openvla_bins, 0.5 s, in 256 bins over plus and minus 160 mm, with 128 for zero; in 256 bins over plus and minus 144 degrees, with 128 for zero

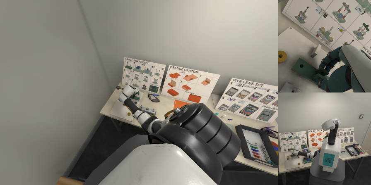R -56 26 900, 0 62 78, 33 -74 59, 17, tips 15 30 124, 24 63 125, 6 62 125, -10 40 58, -21 40 53. Base. Head -41 51. Camera 763, 0 -63 -78

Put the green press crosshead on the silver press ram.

146 120 77 128 128 128 6 128 128 128 128 128 128 128 128 128 127 129 127 128 128 128 128 128 128 128 128
